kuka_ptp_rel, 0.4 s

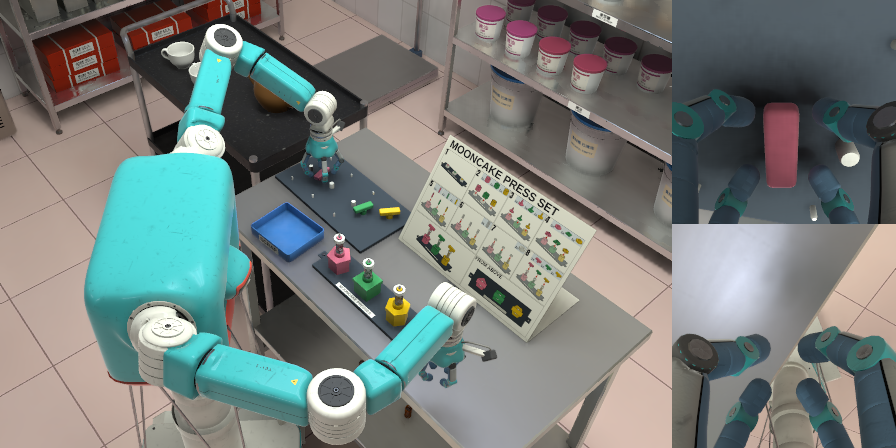R joints 84 45 -72 77 -88 90 27, 547 -205 103, -1 0 -100, -93 -36 1, 27, tips 0 -20 123, 20 0 123, 0 20 123, -20 0 123. L joints 62 106 -82 118 -85 62 32, 327 499 36, 0 0 -100, 99 13 0, 48, tips 0 31 123, 31 0 123, 0 -31 123, -31 0 123. Torso joints 424. Base. Camera 319 -1009 1339, 2 71 -71, 100 -4 -1

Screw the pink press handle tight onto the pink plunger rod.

R: GRIP(26.8)
L: PTP_REL {A1 -0.06, A2 -0.01, A3 -0.05, A4 -0.02, A5 -0.04, A6 -0.10, A7 -0.02}
L: GRIP(25.9)
L: SET_thumb({thumb_x 0.0, thumb_y -9.8, thumb_z 0.4})
L: SET_index({index_x -12.5, index_y 0.0, index_z 0.2})
L: SET_middle({middle_x 0.0, middle_y 9.6, middle_z 0.2})
L: SET_ring({ring_x 11.2, ring_y 0.0, ring_z 1.0})
